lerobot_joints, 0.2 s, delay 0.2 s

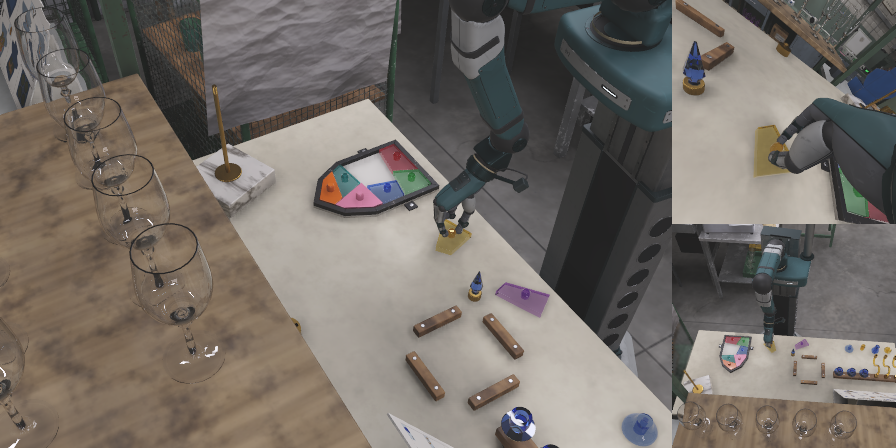R joints -2 75 131 -64 10, 393 32 29, 1 10 -99, 99 -10 0, 6, tips 15 31 124, 15 60 125, 7 44 66. Torso joints 892. Camera 989 911 1151, -24 -64 -73, -93 37 -1
{"j1.pos": -1.9, "j2.pos": 74.6, "j3.pos": 131.4, "j4.pos": -63.6, "j5.pos": 9.9, "grip.pos": 6, "thumb_x.pos": 15.5, "thumb_y.pos": 31.2, "thumb_z.pos": 123.9, "index_x.pos": 15.5, "index_y.pos": 60.4, "index_z.pos": 125.4, "middle_x.pos": 6.8, "middle_y.pos": 44.3, "middle_z.pos": 66.1, "t1.pos": 891.9}

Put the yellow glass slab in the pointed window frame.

{"j1.pos": -1.9, "j2.pos": 74.6, "j3.pos": 131.3, "j4.pos": -63.6, "j5.pos": 9.9, "grip.pos": 6, "thumb_x.pos": 15.3, "thumb_y.pos": 33.8, "thumb_z.pos": 124.0, "index_x.pos": 15.5, "index_y.pos": 57.8, "index_z.pos": 125.5, "middle_x.pos": 5.8, "middle_y.pos": 43.4, "middle_z.pos": 74.2, "t1.pos": 892.0}
